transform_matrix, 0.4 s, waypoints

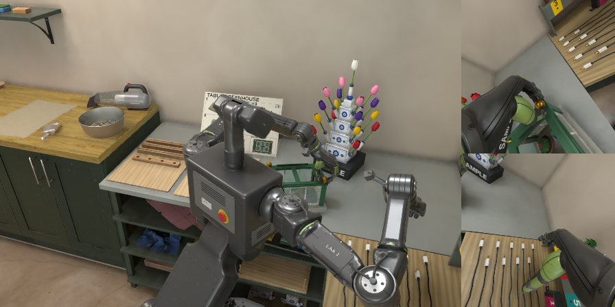R 333 -419 254, 0 0 -100, 100 0 0, 96, tips 15 -12 123, 21 106 124, 4 106 125, -13 107 122, -28 104 102. L 457 -63 165, 0 0 -100, -60 80 0, 18, tips 16 -31 124, 23 -63 125, 6 -64 125, -10 -41 61, -22 -40 55. Base. Camera -652 -740 1065, 57 63 -53, 74 -67 -1
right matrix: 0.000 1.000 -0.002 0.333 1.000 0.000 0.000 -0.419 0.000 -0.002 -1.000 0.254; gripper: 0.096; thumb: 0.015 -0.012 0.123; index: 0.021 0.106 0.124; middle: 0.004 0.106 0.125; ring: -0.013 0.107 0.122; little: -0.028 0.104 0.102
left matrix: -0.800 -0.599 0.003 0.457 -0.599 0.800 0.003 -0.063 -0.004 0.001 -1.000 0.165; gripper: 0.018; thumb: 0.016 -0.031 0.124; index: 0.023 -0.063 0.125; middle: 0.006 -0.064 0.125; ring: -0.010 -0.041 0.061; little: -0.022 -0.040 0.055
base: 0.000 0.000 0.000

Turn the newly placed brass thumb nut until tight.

left matrix: -1.000 0.024 0.000 0.459 0.024 1.000 0.002 -0.062 0.000 0.002 -1.000 0.165; gripper: 0.003; thumb: 0.016 -0.035 0.124; middle: 0.006 -0.062 0.125; ring: -0.011 -0.041 0.061; little: -0.021 -0.040 0.056
